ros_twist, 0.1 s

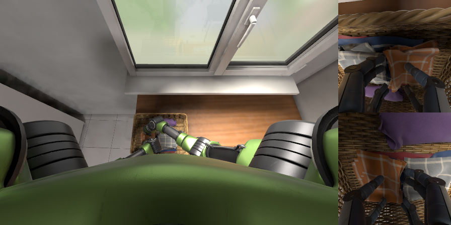R 295 128 69, -6 -9 -99, 11 -99 8, 45, tips 0 -32 145, 12 30 146, -12 30 147. L 212 127 68, 12 -13 -98, 13 98 -12, 42, tips 0 30 146, 12 -29 146, -12 -29 147. Base. Head 0 69. Camera 88 1 1072, 36 0 -93, 0 -100 0

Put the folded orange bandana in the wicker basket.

right_twist: {linear: {x: -0.005, y: 0.000, z: 0.063}, angular: {x: 0.08, y: -0.04, z: 0.02}}
right_gripper: {position: 0.045}
right_thumb: {thumb_x: 0.000, thumb_y: 0.000, thumb_z: 0.000}
right_index: {index_x: 0.000, index_y: 0.000, index_z: 0.000}
right_middle: {middle_x: 0.000, middle_y: 0.000, middle_z: 0.000}
left_twist: {linear: {x: -0.002, y: 0.001, z: 0.055}, angular: {x: 0.05, y: 0.00, z: 0.01}}
left_gripper: {position: 0.042}
left_thumb: {thumb_x: 0.000, thumb_y: 0.000, thumb_z: 0.000}
left_index: {index_x: 0.000, index_y: 0.000, index_z: 0.000}
left_middle: {middle_x: 0.000, middle_y: 0.000, middle_z: 0.000}
cmd_vel: {linear: {x: 0.000, y: 0.000}, angular: {z: 0.00}}
head: {pan: 0.00, tilt: 0.00}
